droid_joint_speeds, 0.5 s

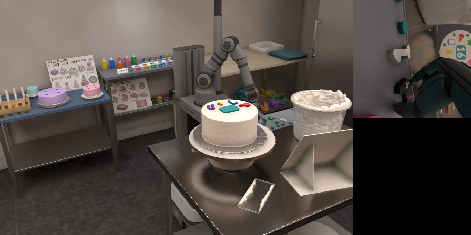R joints -46 26 -10 131 -102 35 104, 427 122 16, 17 -52 -84, 95 31 0, 23, tips 13 15 104, 13 64 105, 5 37 62. Torso joints 593. Base. Camera 1787 -978 895, -83 37 -42, 43 90 -4

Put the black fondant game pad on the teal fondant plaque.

[0.00, 0.00, 0.00, 0.00, 0.00, 0.00, 0.00, 0.97, -0.001, 0.015, -0.002, 0.000, -0.015, -0.001, 0.000, 0.000, -0.007, 0.000, 0.000, 0.000, 0.000]
